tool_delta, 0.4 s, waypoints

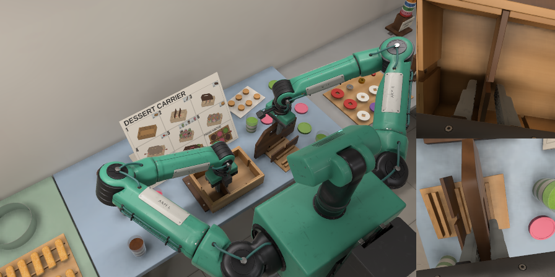R 233 1175 911, 0 100 -1, -63 0 78, 12. L 13 1245 701, 0 100 -1, 84 0 54, 26. Base. Camera 1280, -2 80 60, 100 3 0

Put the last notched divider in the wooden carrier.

R501499492500500500488 L499500490 B500500500
